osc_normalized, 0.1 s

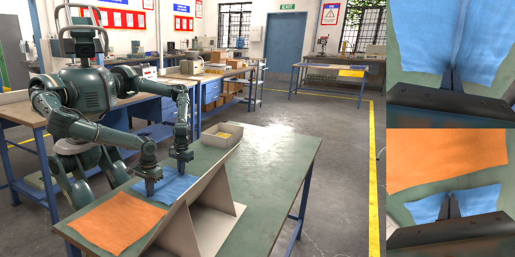R 490 -115 13, 0 0 -100, -100 5 0, 2. L 502 95 13, 0 0 -100, -100 6 0, 2. Base. Camera 1119 -814 621, -49 80 -33, 85 52 1

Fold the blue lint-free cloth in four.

[-0.004, -0.005, 0.031, 0.000, 0.000, 0.000, 0.95, 0.000, 0.000, 0.025, 0.000, 0.000, 0.000, 0.95, 0.000, 0.000, 0.000]
